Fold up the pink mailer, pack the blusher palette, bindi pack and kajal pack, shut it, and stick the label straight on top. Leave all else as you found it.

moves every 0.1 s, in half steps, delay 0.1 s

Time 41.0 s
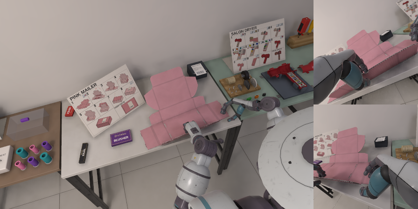C550 R577779450434571474464500593045t522526653i530591655m506591654e652779337 L517778423485592537534540415013t522459653i530425655m506428655e483784286

Lt500495500i500505500m500506500
Lt500495500i500505500m500505500
Lt500499500i500506500m500500499
Lt500493498i500504499m500503499
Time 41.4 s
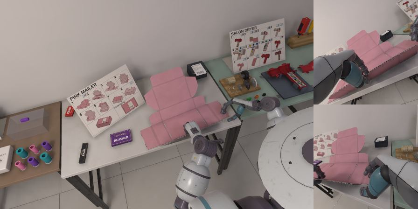C550 R577779450434571474464500593045t522526653i530591655m506591654e652779337 L517778422485592537534540415003t522455654i530430655m506433655e483784286

L500502500t502481493i499510495m501507496
Lt503471488i499516492m501511495
Lt504469486i499518491m501512494
L500500500498500498500t504469486
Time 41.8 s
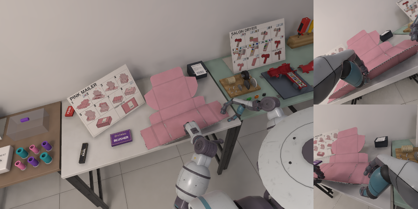C550 R577779450434571474464500593045t522526653i530591655m506591654e652779336 L517778422485592537534540415000t522452653i529434654m506434655e483784286

L497498507487500495500m501512494
L495496513476500491500i501518492
L494496518471500488500m501513494
L496496517468500486500e509486570
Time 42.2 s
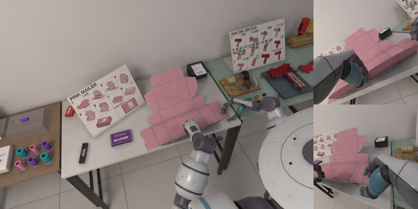C550 R577778450434571474464500593045t522526653i530591655m506591654e652779337 L517778423488595529535531412000t521451653i528434654m506434654e484783291

L496498517466500487500e490478578
R494500499 L496498517466500487500e475468581
R469506497 L494498518466500487500e482468578
R441510494 L494498518466500487500e485466571
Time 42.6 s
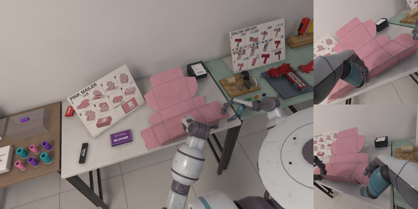C550 R576779450434571474464500593045t522526653i530591655m506591654e652779336 L516777426497600507537507407000t522452653i530434654m507434655e482779307

R432510488 L495500515471500488500e479466562
R440502487 L495504513477500491500e483474545
R463500490 L495510507490500494500
L498518502500500500500
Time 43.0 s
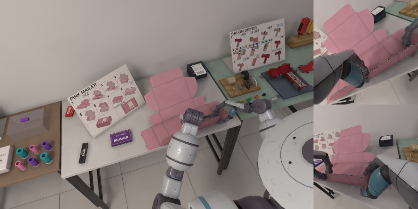C550 R564781448435571474463500593045t522526653i530591655m506591654e645781336 L515777428505599486536486408000t523452653i531434654m507434654e479772319

hold
hold
L498518500
hold
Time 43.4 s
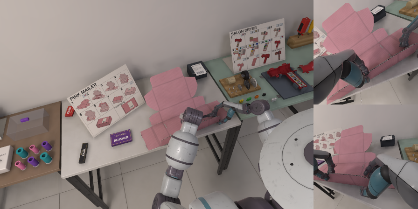C550 R562780447434571474464500593045t522526653i530591655m506591654e644781336 L515777429505599487536486408000t522452653i530435654m507435654e478772319

hold
hold
R499500504
R497500507
hold
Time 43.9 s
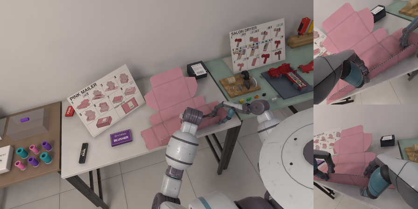C550 R562780447434571474464500593045t522526653i530591655m506591654e644781336 L515777429505599487536486408000t522452653i530435654m507435654e478772320

hold
hold
R485498532
R468498560
R448498571
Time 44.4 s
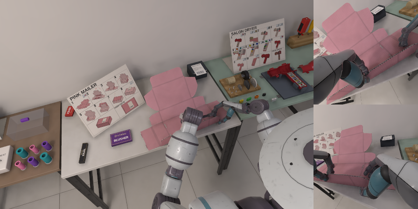C550 R562780448434571474464500593045t522525653i530591655m506591654e643781338 L515777429505599487536486408000t522452653i530435654m507435654e478772320

R436502561
R423498540496500493500e442488554
R416494516492500483500
R423492496488498474500t500502499
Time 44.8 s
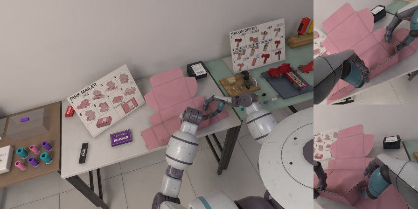C550 R549780461436571472463502593047t521524654i530591655m506591654e633777352 L515777429505599487536486408000t522452653i530435654m507435654e478772320

R439494485483498469500t501502499
R456498475479498468500
R463500469477496468500t501501500
R469500470476496473500
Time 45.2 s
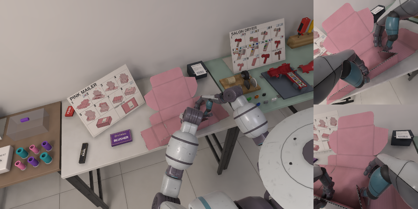C550 R536779458452579462464521591044t521526653i530591655m506591654e625773362 L515777429505599487536486408000t522452653i530435654m507435654e478772320

R480500474480496482500t501499500
R502498491496500501500t501498501
R523494511514502519500t501498501
R536492523523504530500t501498501
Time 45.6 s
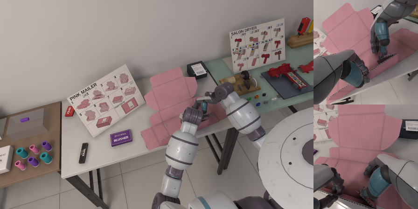C550 R532779452461579452465536587044t521527653i530591655m506591654e622770367 L515777429505599487536486408000t523452653i530435654m507435654e478772320

R536494525524504534500
R537496529524504534500
R542498534523506530500t500499500
R557502543517504523500
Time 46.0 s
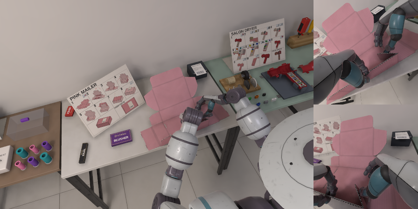C550 R539777457443575466462512592045t522525654i530591655m506591654e628776357 L515777429505599487536486408000t523452653i530435654m507435654e478772320

R570508550511502514500t499500500
R578510555504502507500e525490513
R574512557
R558512567
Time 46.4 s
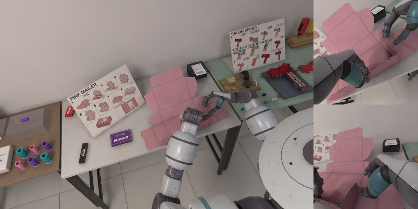C550 R550777466435571474463500593045t522525654i530591655m506591654e634776355 L515777429505599487536486408000t522452653i530435654m507435654e478772320

R536512578
R506512585
R480510588
R461508584
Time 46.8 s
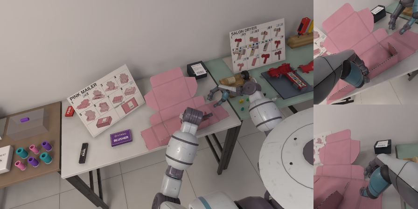C550 R561779483434570473463500593045t521525654i530591655m506591654e634769366 L515777429505599487536486408000t522452653i530435654m507435654e478772320

R452508570
R440506525
R436502477
R466496438
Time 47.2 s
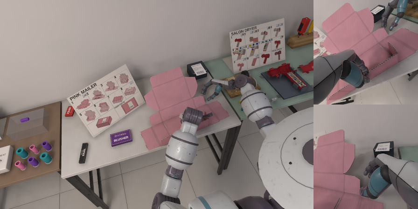C550 R553781496434570473463501593045t521525654i530591655m506591654e625762378 L515777429505599487536486408000t522452653i530435654m507435654e478772320

R501484420
R512482413
R496482417
R463486432i500498500e492528453
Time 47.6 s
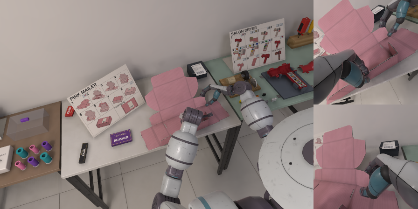C550 R549778480434571475464500593046t521525654i530592655m506591654e629770366 L515777429505599487536486408000t522452653i530435654m507435654e478772320

R432490451
R413504476e473502500
R419514493e489492517
R471496496e513492512
